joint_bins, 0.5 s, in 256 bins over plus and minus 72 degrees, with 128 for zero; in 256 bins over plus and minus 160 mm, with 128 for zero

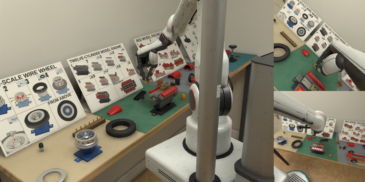R joints 31 3 119 37 54 -105, 550 -126 183, 6 4 -100, 89 46 7, 0, tips 22 56 176, 24 77 178, 9 64 89, -15 61 79, -31 60 72. Torso joints 527. Base. Camera -468 675 641, 75 -54 -38, -60 -80 -5

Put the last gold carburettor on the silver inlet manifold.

136 114 150 142 105 142 1 128 128 128 128 128 128 128 128 128 128 128 128 128 128 128 128 128 128 128
